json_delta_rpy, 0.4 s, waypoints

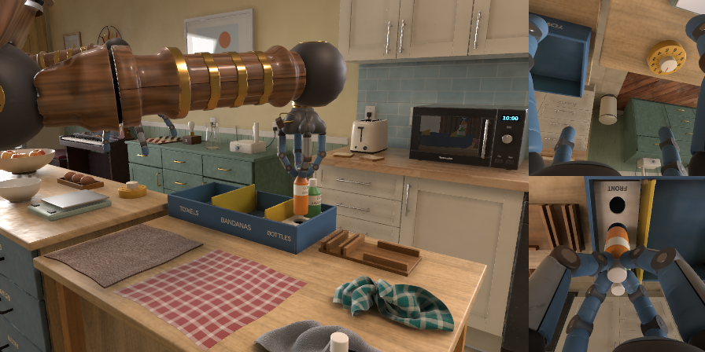R 837 -185 206, 0 -1 -100, 70 71 -1, 17, tips 0 -18 178, 19 0 179, 0 19 178, -18 0 178. L 679 350 270, 25 7 -97, -84 50 -18, 195, tips 0 110 179, 110 0 179, 0 -110 179, -110 0 179. Base. Camera -69 -758 437, 77 60 -23, 62 -79 0

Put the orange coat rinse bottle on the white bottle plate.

{"right": {"position": {"x": 0.4, "y": 0.5, "z": -8.5}, "rotation": {"roll": 0.1, "pitch": -0.1, "yaw": 0.0}, "grip": 0.01, "thumb": {"thumb_x": 0.0, "thumb_y": 17.2, "thumb_z": -10.3}, "index": {"index_x": -28.8, "index_y": 0.9, "index_z": -18.8}, "middle": {"middle_x": 0.1, "middle_y": -27.8, "middle_z": -17.8}, "ring": {"ring_x": 27.8, "ring_y": -0.9, "ring_z": -17.8}}, "left": {"position": {"x": 0.2, "y": 0.3, "z": -0.5}}, "base": {"forward": 0.0, "left": -0.1, "turn_left": 0.0}}
